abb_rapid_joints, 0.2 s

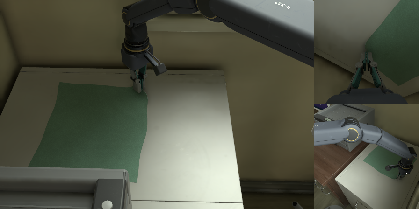R joints 42 85 -9 43 12 52 -4, 510 -413 31, 0 0 -100, 73 69 0, 2. Camera 435 347 739, 2 -70 -72, -100 -3 0
MoveAbsJ [42.4,85.4,-9.4,43.0,11.7,52.4,-3.7], vmax, fine, tool0;
g_MoveTo 1.7;

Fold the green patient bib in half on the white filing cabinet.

MoveAbsJ [42.5,85.2,-9.4,43.4,11.7,52.2,-3.8], vmax, fine, tool0;
g_MoveTo 1.9;
